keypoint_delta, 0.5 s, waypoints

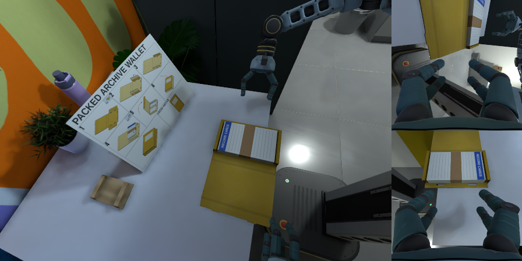R 160 548 444, -20 71 -68, -96 0 29, 79, tips 19 -48 131, 19 48 131, -19 48 131, -19 -48 131. L 140 544 -11, 23 58 78, 17 -82 55, 42, tips 19 29 130, 19 -29 131, -19 -30 131, -19 29 131. Base. Camera 644, -11 87 48, 99 13 0

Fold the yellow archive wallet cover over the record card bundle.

R495502482503497496494498499t500500500i500500500m500500500r500500500 L498570491500496503499503498t500502501i500499500m500499501r500501501 B500500500
